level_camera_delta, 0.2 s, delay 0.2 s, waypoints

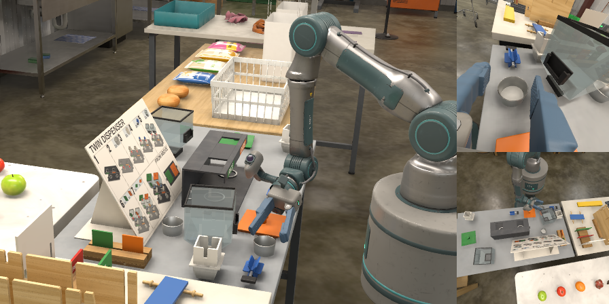R 107 832 1501, -52 41 -75, -82 0 57, 72. Base. Camera 888, 2 38 92, 100 -4 0

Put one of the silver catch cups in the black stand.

R503523496500500501500 B500500500
